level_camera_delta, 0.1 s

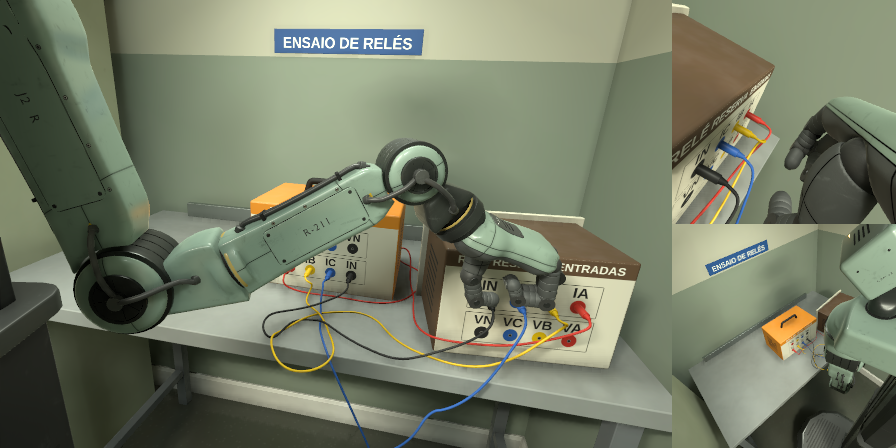R 258 266 477, 21 96 15, 97 -20 -11, 15, tips 22 32 129, 23 80 131, 8 53 89, -14 48 80. Base. Camera 1271, 1 31 95, 100 -4 0

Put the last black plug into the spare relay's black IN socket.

R516483475493497512509t500494500i500505500m500500500r500500500 B500500500
